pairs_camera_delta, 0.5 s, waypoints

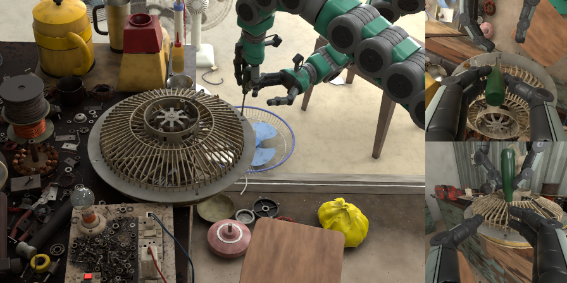R 138 -123 1662, -77 41 -49, -63 -57 53, 40, tips 0 -29 145, 12 28 146, -12 27 147. L 87 -154 1613, -8 68 73, 37 70 -61, 11, tips 0 16 144, 12 -14 146, -12 -10 146. Camera 1163, 3 -74 -67

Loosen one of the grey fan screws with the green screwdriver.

R: position x=+1 y=+0 z=-1 rotation rx=-0.4 ry=-0.1 rz=+0.1 grip=+1 thumb thumb_x=+0 thumb_y=+0 thumb_z=+0 index index_x=+0 index_y=+0 index_z=+0 middle middle_x=+0 middle_y=+0 middle_z=+0 | L: position x=+0 y=-2 z=+2 rotation rx=-2.3 ry=+19.3 rz=+19.0 grip=-11 thumb thumb_x=+0 thumb_y=-22 thumb_z=-10 index index_x=+0 index_y=+19 index_z=-9 middle middle_x=+0 middle_y=+17 middle_z=-8
